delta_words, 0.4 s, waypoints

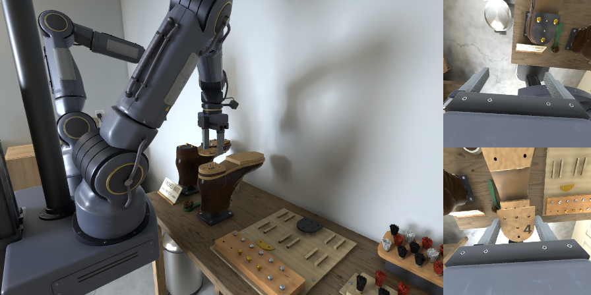R -30 214 760, 0 100 0, 62 0 -78, 68. L -270 133 978, 0 100 0, 63 0 -78, 110. Base. Camera 473, 0 27 96, 100 0 0

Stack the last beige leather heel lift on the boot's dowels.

R left 3 down 29 away 3 tipaway 0 close 10 L near 1 tipaway 0 B500500500
